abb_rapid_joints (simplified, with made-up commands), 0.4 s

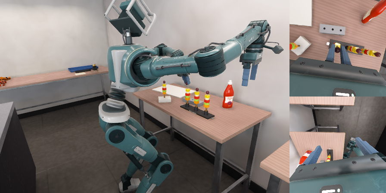R joints 109 64 -90 85 97 -107 82, 468 -408 306, 0 0 -100, -87 -50 0, 110. L joints 94 19 -92 116 -110 97 111, 420 35 194, 41 11 -91, 26 -96 0, 18. Torso joints 301. Base. Camera -161 -979 518, 24 91 -34, 96 -28 -6
T_ROB_R: MoveAbsJ [109.0,63.9,-90.4,85.0,97.3,-107.3,82.4], v10, fine, tool0;
T_ROB_R: g_MoveTo 110.0;
T_ROB_L: MoveAbsJ [94.1,19.4,-91.9,116.0,-110.2,96.7,110.8], v10, fine, tool0;
T_ROB_L: g_MoveTo 17.8;
Set_torso [300.6];
Set_base [0.0,0.0,0.0];

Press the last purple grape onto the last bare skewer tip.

T_ROB_L: MoveAbsJ [92.5,20.0,-93.5,114.7,-112.7,94.9,109.5], v50, fine, tool0;
T_ROB_L: g_MoveTo 17.0;
Set_base [-0.1,0.0,0.0];
